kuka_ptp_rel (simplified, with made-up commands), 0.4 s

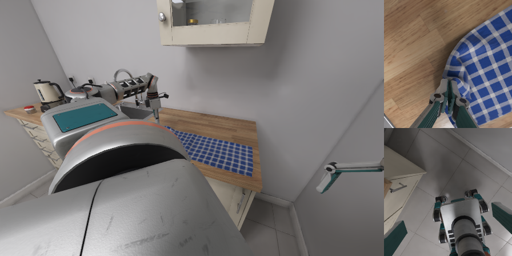R joints 118 5 -87 93 -102 115 -129, 417 44 1132, 0 0 -100, 0 -100 0, 144. L joints 78 116 -77 80 -120 110 -69, 185 855 985, 1 2 -100, 4 -100 -2, 2. Torso joints 283. Camera 87 83 1393, 35 78 -51, 91 -41 0

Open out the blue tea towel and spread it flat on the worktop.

R: PTP_REL {A1 0.00, A2 -0.06, A3 -0.02, A4 -0.08, A5 0.00, A6 0.01, A7 -0.02}
R: GRIP(144.0)
L: PTP_REL {A1 1.49, A2 -2.29, A3 -5.36, A4 -6.30, A5 2.85, A6 -5.02, A7 -2.56}
L: GRIP(0.4)
